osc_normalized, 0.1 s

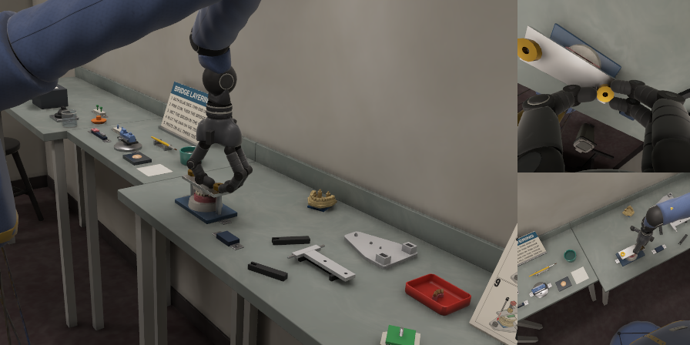R 619 -157 898, 0 0 -100, 54 -84 0, 19, tips 0 -22 159, 15 20 161, -15 20 160. Camera -22 -1300 1413, 52 78 -34, 84 -54 4

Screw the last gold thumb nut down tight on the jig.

[0.000, 0.000, 0.000, 0.000, 0.000, 0.000, 0.95, 0.000, 0.028, -0.018, 0.000, -0.018, -0.011, 0.000, -0.015, -0.013]
